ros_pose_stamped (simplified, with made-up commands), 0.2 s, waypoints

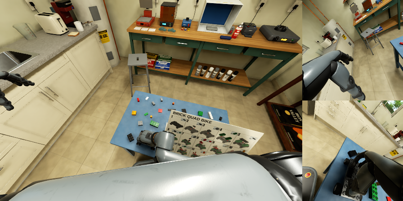R 277 -5 50, 1 -6 -100, 57 82 -4, 24, tips 17 18 108, 26 73 109, 6 44 68, -13 42 60. L 434 472 413, 1 0 -100, -100 0 -1, 96, tips 17 13 122, 29 -106 123, 6 -107 125, -18 -107 121. Base. Head -7 55. Camera 122 -9 719, 57 -7 -82, -13 -99 0
right_pose: {position: {x: 0.2770, y: -0.0045, z: 0.0498}, orientation: {x: 0.300, y: 0.953, z: -0.027, w: 0.012}}
right_gripper: {position: 0.0237}
right_thumb: {thumb_x: 0.0167, thumb_y: 0.0182, thumb_z: 0.1082}
right_index: {index_x: 0.0263, index_y: 0.0727, index_z: 0.1090}
right_middle: {middle_x: 0.0056, middle_y: 0.0440, middle_z: 0.0676}
right_ring: {ring_x: -0.0134, ring_y: 0.0415, ring_z: 0.0596}
left_pose: {position: {x: 0.4337, y: 0.4717, z: 0.4128}, orientation: {x: -0.706, y: 0.708, z: -0.004, w: 0.003}}
left_gripper: {position: 0.0960}
left_thumb: {thumb_x: 0.0169, thumb_y: 0.0127, thumb_z: 0.1220}
left_index: {index_x: 0.0291, index_y: -0.1060, index_z: 0.1235}
left_middle: {middle_x: 0.0056, middle_y: -0.1069, middle_z: 0.1246}
left_ring: {ring_x: -0.0180, ring_y: -0.1070, ring_z: 0.1210}
base: {forward: 0.0000, left: 0.0000, turn_left: 0.000}
head: {pan: -0.127, tilt: 0.953}

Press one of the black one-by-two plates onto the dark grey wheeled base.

right_pose: {position: {x: 0.2696, y: -0.0226, z: 0.0498}, orientation: {x: 0.300, y: 0.953, z: -0.027, w: 0.012}}
right_gripper: {position: 0.0253}
right_thumb: {thumb_x: 0.0176, thumb_y: 0.0178, thumb_z: 0.1082}
right_index: {index_x: 0.0268, index_y: 0.0740, index_z: 0.1089}
right_middle: {middle_x: 0.0056, middle_y: 0.0440, middle_z: 0.0736}
right_ring: {ring_x: -0.0134, ring_y: 0.0405, ring_z: 0.0655}
left_pose: {position: {x: 0.4337, y: 0.4714, z: 0.4129}, orientation: {x: -0.706, y: 0.708, z: -0.003, w: 0.003}}
